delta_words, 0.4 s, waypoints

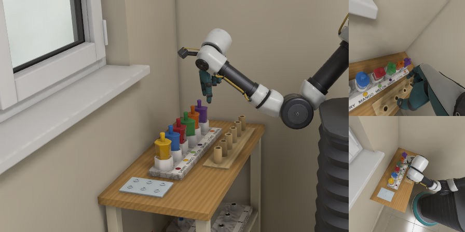R 80 578 1769, -1 100 0, -13 0 99, 40, tips 15 9 124, 15 84 126, 6 44 74, -10 41 64, -22 39 59. Base. Camera 809, -2 34 94, 100 5 0

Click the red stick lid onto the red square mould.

R right 4 up 4 near 1 tipaway 0 close 1t500500500i500500500m500500500r500500500l500500500 B500500500
